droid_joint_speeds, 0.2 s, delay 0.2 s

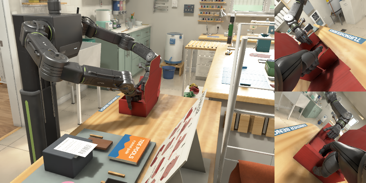R joints 70 42 -92 85 117 -46 -66, 508 -95 46, 2 13 -99, 1 99 13, 31, tips 12 18 104, 20 61 105, 5 62 104, -9 35 48, -18 33 48. L joints 63 41 -79 83 105 -59 -61, 509 122 39, -2 -2 -100, 1 100 -2, 0, tips 54 -80 67, 19 -41 60, 5 -42 62, -10 -39 57, -24 -38 51. Torso joints 759. Base. Camera 878 -1170 535, -29 89 -34, 95 31 2

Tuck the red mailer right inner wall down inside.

[0.08, -0.03, -0.05, 0.01, -0.09, -0.06, 0.14, 0.88, 0.005, 0.015, -0.001, 0.001, -0.005, -0.001, 0.000, 0.000, 0.000, 0.000, 0.000, 0.000, 0.000, 0.000, 0.000, 0.00, 0.00, 0.00, 0.00, 0.00, 0.00, 0.00, 1.00, 0.000, 0.000, 0.000, 0.000, 0.000, 0.000, 0.000, 0.000, 0.000, 0.000, 0.000, 0.000, 0.000, 0.000, 0.000, 0.000, 0.000, 0.000, 0.00]
